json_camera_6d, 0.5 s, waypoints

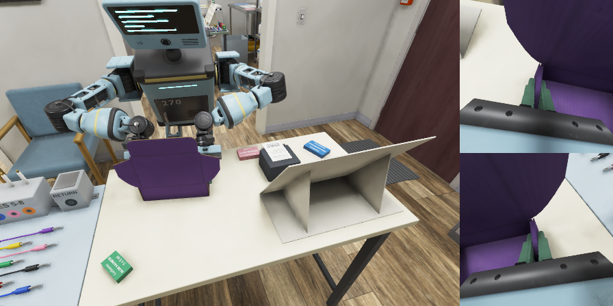R -298 113 786, 8 99 -13, -100 7 -4, 9. L -79 97 798, 7 99 -13, -100 7 -4, 9. Base. Camera 618, -2 -78 -62
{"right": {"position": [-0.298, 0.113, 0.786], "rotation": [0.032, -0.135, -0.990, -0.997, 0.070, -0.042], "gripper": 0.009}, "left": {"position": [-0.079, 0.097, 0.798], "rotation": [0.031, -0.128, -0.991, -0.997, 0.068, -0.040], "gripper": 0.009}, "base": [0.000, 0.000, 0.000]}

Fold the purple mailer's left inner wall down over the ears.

{"right": {"position": [-0.274, 0.112, 0.787], "rotation": [0.080, -0.139, -0.987, -0.989, 0.113, -0.096], "gripper": 0.006}, "left": {"position": [-0.057, 0.087, 0.810], "rotation": [0.074, -0.134, -0.988, -0.990, 0.110, -0.089], "gripper": 0.006}, "base": [0.000, 0.000, 0.000]}
